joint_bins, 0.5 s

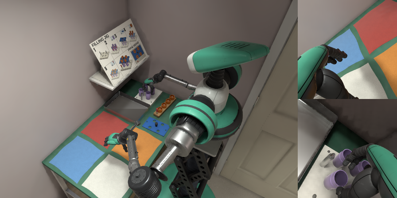R joints 11 21 -5 85 17 -57 8, 526 -310 106, 0 1 -100, 100 -8 0, 45, tips 15 17 124, 24 77 126, 6 76 125, -10 40 66, -22 39 59. L joints 29 82 -61 129 28 -51 67, 378 277 204, 0 0 -100, -100 0 0, 96, tips 15 12 123, 21 -106 124, 4 -106 125, -13 -107 122, -28 -104 102. Torso joints 441. Base. Camera -124 797 1273, 36 -62 -70, -86 -51 1

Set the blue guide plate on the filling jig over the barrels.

100 139 122 178 153 114 106 119 128 128 128 128 128 128 128 128 128 128 128 128 128 128 128 128 128 128 128 128 128 128 255 128 128 128 128 128 128 128 128 128 128 128 128 128 128 128 128 128 128 128
